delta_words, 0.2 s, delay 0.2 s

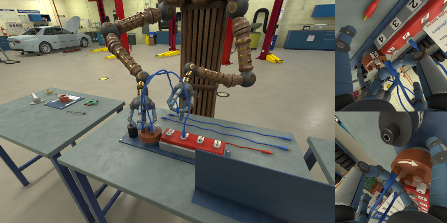R -144 484 651, 0 76 -65, 100 4 4, 9, tips 0 -15 162, 116 0 177, -4 14 160, -116 0 177. L 44 432 731, -31 64 -70, 92 0 -40, 10, tips 0 14 161, 116 0 177, 0 -15 161, -115 1 177. Base. Camera 592, -1 51 86, 100 2 0

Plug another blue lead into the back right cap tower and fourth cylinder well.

R right 3 up 2 tipaway 0 close 9t500519484i500500500m504473477r499500500 L up 1 away 1 tipaway 0 close 10t500487489i500500500m499522482r500500500 B500500500
